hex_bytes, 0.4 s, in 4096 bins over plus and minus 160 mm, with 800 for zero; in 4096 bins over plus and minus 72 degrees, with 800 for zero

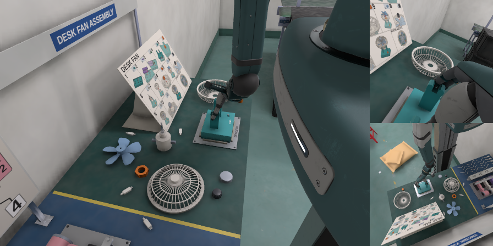R 98 503 699, -35 93 13, 30 -2 95, 81, tips 16 -2 125, 21 94 126, 4 95 126. Base. Camera 608, -2 63 78, 100 4 0

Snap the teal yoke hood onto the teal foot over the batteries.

7F380182180080080019E7F56B27EF80E9017F68008A4808800800800
